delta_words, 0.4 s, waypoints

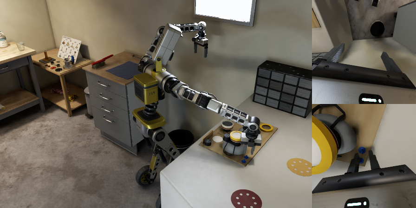R 500 1104 1316, 1 100 8, 98 0 -22, 28. L 312 788 2107, 0 100 0, -51 0 86, 110. Base. Camera 1160, -2 50 86, 100 4 0

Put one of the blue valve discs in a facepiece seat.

R down 1 near 1 tipnear 1 cw 46 tipleft 1 L away 1
